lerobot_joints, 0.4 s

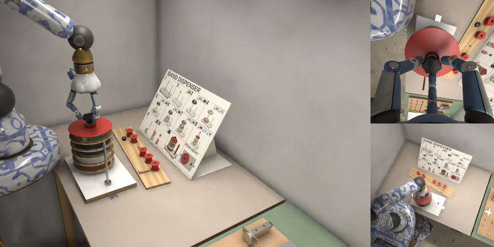R joints 43 -9 21 134 4 55 -8, 315 -92 214, 0 0 -100, 96 -27 0, 41, tips 0 -29 146, 24 14 146, -24 14 146. Torso joints 583. Base. Camera 64 -1043 676, 49 74 -46, 84 -54 4
{"j1.pos": 43.0, "j2.pos": -9.3, "j3.pos": 21.3, "j4.pos": 133.6, "j5.pos": 3.9, "j6.pos": 55.4, "j7.pos": -8.5, "grip.pos": 29, "thumb_x.pos": 0.0, "thumb_y.pos": -29.1, "thumb_z.pos": 146.5, "index_x.pos": 24.4, "index_y.pos": 14.1, "index_z.pos": 146.2, "middle_x.pos": -24.2, "middle_y.pos": 14.3, "middle_z.pos": 146.4, "t1.pos": 582.5, "forward.pos": 0.0, "left.pos": 0.0, "turn_left.pos": 0.0}

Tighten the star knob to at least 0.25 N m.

{"j1.pos": 43.3, "j2.pos": -9.1, "j3.pos": 21.7, "j4.pos": 133.8, "j5.pos": 3.9, "j6.pos": 55.0, "j7.pos": -5.0, "grip.pos": 14, "thumb_x.pos": 0.0, "thumb_y.pos": -7.9, "thumb_z.pos": 137.3, "index_x.pos": -2.6, "index_y.pos": -1.4, "index_z.pos": 131.9, "middle_x.pos": 2.0, "middle_y.pos": -1.3, "middle_z.pos": 132.3, "t1.pos": 582.5, "forward.pos": 0.0, "left.pos": 0.0, "turn_left.pos": 0.0}
